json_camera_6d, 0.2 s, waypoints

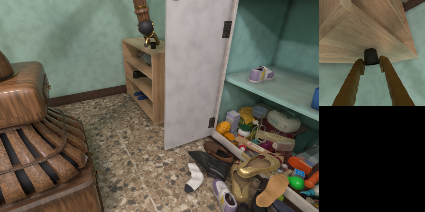R -48 -493 1409, 10 -5 99, -99 -6 10, 46. Camera 923, 0 -87 -48
{"arm": {"position": [-0.048, -0.493, 1.409], "rotation": [-0.057, 0.997, 0.060, -0.993, -0.062, 0.099], "gripper": 0.046}}

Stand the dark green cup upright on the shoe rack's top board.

{"arm": {"position": [-0.048, -0.489, 1.411], "rotation": [-0.056, 0.997, 0.060, -0.993, -0.062, 0.099], "gripper": 0.037}}
